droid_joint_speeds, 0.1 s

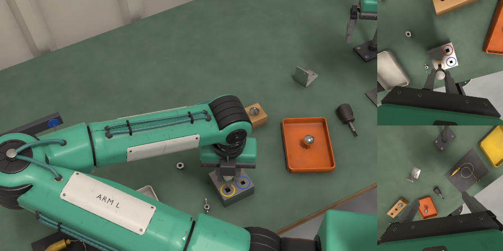R joints 103 8 -89 67 -79 97 -120, 665 22 1077, 0 0 -100, 0 -100 0, 110. L joints -35 106 34 144 97 -79 67, 339 321 954, -1 0 -100, 9 -100 0, 24. Torso joints 585. Camera -151 266 1858, 55 15 -82, 16 -98 -7

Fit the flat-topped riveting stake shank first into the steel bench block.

[0.00, 0.00, 0.00, 0.00, 0.00, 0.00, 0.00, 0.00, -0.06, -0.02, -0.08, 0.00, -0.12, 0.06, 0.00, 1.00, 0.000]
